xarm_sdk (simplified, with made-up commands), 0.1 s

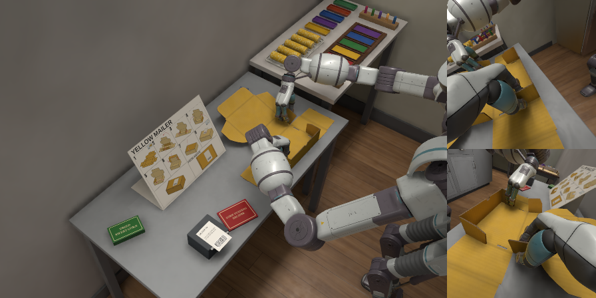R 733 -263 45, -26 4 -96, 17 98 -1, 15, tips 22 40 153, 30 76 155, 6 75 155. L 649 -1 33, -14 2 -99, 17 98 0, 0, tips 24 -50 153, 32 -67 154, 7 -67 155. Base. Camera 242 1212 1528, 33 -57 -75, -87 -50 0
right.set_servo_cartesian([733.1, -262.5, 45.1, -179.5, -15.4, 169.9])
right.set_gripper_position(105)
right.move_thumb(21.7, 40.5, 153.2)
right.move_index(29.7, 75.8, 154.7)
right.move_middle(6.0, 75.4, 154.6)
left.set_servo_cartesian([648.7, -0.7, 33.3, -180.0, -8.1, 170.1])
left.set_gripper_position(0)
left.move_thumb(23.5, -50.1, 153.0)
left.move_index(31.5, -67.1, 154.4)
left.move_middle(7.0, -67.3, 155.2)
base.move(0.0, 0.0, 0.0)

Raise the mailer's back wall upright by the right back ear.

right.set_servo_cartesian([734.0, -262.0, 44.6, -179.6, -15.4, 169.8])
right.set_gripper_position(46)
right.move_thumb(21.7, 44.2, 153.4)
right.move_index(29.7, 71.4, 154.9)
right.move_middle(6.0, 70.4, 154.6)
left.set_servo_cartesian([648.8, -0.8, 28.2, -180.1, -7.9, 170.2])
left.move_thumb(24.6, -79.1, 140.0)
left.move_index(29.2, -49.0, 146.5)
left.move_middle(7.1, -54.5, 148.3)
base.move(0.1, -0.1, 0.0)
